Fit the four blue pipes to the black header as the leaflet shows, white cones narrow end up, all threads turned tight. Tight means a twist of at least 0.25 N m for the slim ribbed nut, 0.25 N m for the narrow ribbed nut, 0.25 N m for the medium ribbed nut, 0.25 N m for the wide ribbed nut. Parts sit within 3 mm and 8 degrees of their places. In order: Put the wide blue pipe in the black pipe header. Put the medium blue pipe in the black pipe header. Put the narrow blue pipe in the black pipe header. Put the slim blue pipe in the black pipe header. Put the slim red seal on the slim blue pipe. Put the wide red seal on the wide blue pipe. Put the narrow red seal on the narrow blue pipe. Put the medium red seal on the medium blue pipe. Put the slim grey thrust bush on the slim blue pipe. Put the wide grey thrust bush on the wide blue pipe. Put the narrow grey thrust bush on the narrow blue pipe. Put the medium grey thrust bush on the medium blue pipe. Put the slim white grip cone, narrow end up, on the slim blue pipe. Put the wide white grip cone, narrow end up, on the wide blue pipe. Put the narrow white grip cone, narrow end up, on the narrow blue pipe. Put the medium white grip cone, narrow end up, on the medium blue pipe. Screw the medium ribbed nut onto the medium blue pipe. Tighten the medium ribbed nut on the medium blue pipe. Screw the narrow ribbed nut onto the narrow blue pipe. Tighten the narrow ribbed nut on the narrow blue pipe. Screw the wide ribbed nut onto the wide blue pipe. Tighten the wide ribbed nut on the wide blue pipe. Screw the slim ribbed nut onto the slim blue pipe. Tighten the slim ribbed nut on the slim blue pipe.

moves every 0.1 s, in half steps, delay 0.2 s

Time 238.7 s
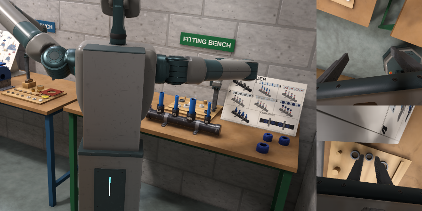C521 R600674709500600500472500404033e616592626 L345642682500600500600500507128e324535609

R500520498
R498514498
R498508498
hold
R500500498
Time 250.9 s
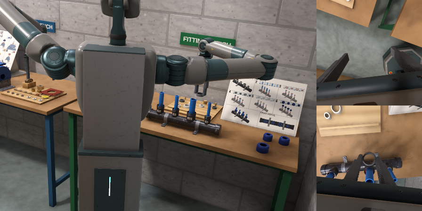C521 R568638660500600501578500438041e628582600 L345642682500600500600500507128e324535609

R454490419
R468506444
R481514465
R491514483
hold
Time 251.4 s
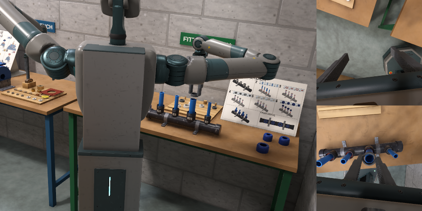C521 R558635644500600501579500438041e628580597 L345642682500600500600500507128e324535609

hold
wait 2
R500502498
R502506498
R502510498
R502514498
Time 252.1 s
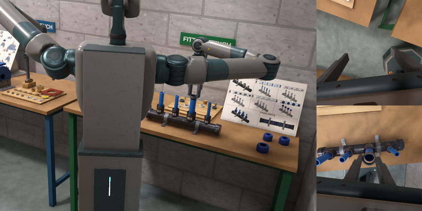C521 R558637642500600500579500438041e629580597 L345642682500600500600500507128e324535609

R500518498
R500524498
R500536498
R500552498
R500572498
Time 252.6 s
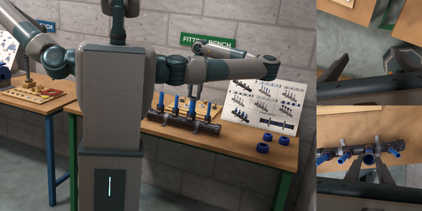C521 R558640642500600500579500438041e629581596 L345642682500600500600500507128e324535609

R500584498
R500576498
R500558498
R500536498
R500522496
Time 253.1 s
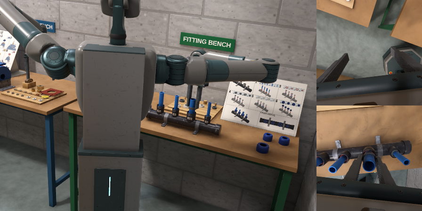C521 R558654642500600500579500438041e629585596 L345642682500600500600500507128e324535609

R500510498
hold
hold
hold
hold
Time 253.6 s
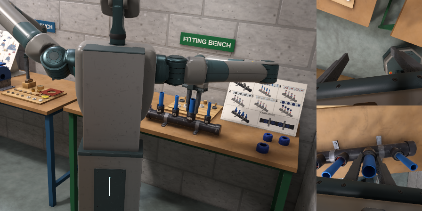C521 R558659642500600500579500438041e629586596 L345642682500600500600500507128e324535609

R502498500500500500512
hold
hold
hold
R498492496
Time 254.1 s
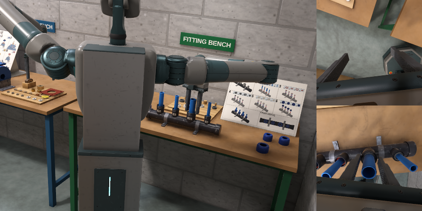C521 R558659642500600500579500438053e629586596 L345642682500600500600500507128e324535609

R498480496
R500458498
R502434502500504500500
R511424515500510500500
R523428536500520500500
R539446565500528500489
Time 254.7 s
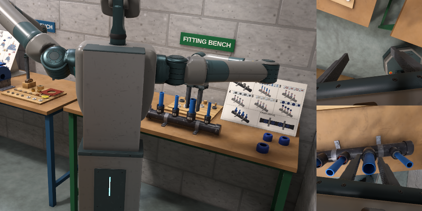C521 R558654642500600500578500438053e629585595 L345642682500600500600500507128e324535609

R555466590500536500500e492486523
R566486609500540500500
R573504619500544498500
R575516621502548498500
R575524621502552498500
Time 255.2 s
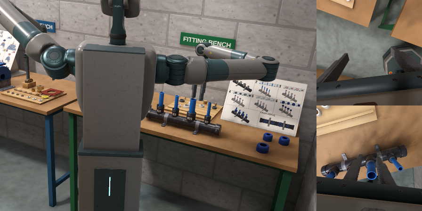C521 R567644658499600499563500422042e628582600 L345642682500600500600500507128e324535609

R575530621502554498500
R573536621502556498500
R573542621502556498500e473504566
R573546619502556498500e469504571
R571550617502556498500
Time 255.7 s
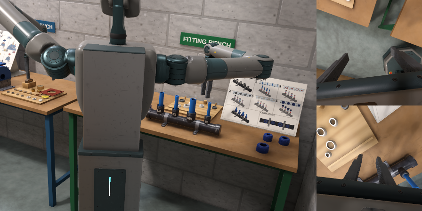C521 R580648680499600499535499406042e625583608 L345642682500600500600500507128e324535609

R571554615504554498500
R569560611504554498500
R566566607502550498500
R559568596502548498500
R548568579502544498500
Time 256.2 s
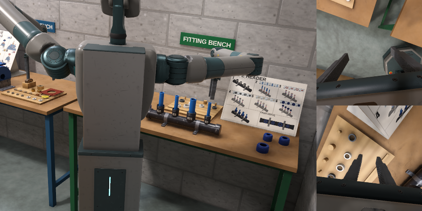C521 R594658704499600499497499400042e618585622 L345642682500600500600500507128e324535609

R534560556504540498500
R521548533504536498500
R509532515502528498500
hold
R500506500
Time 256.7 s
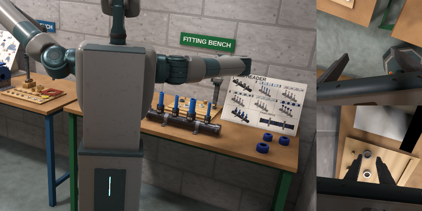C521 R603671719499600499467499405042e609590635 L345642682500600500600500507128e323535609

hold
hold
hold
R500506498
R498514498
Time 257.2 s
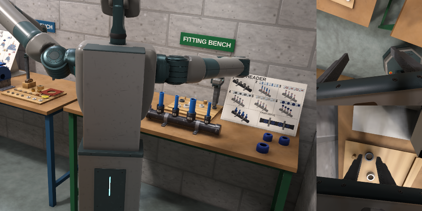C521 R603673720500600500461500408042e609591636 L345642682500600500600500507128e323535609

R498522498
R498522498
R500518498
R500514498
hold
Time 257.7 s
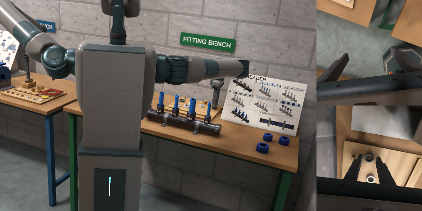C521 R603677720500600500461500408042e608593636 L345642682500600500600500507128e323535609

hold
hold
R500498498500500500460
R500498498500500500460
R500498498500500500467
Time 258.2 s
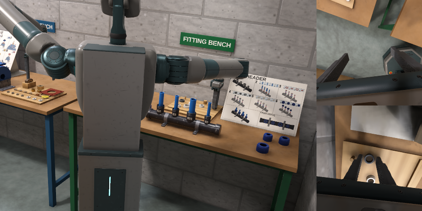C521 R603679720500600500461500408042e608593636 L345642682500600500600500507128e323535609

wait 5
R498486498
R498470496
R487442485502494500500
R474422470500488500500e520460476
R454408451500480500500
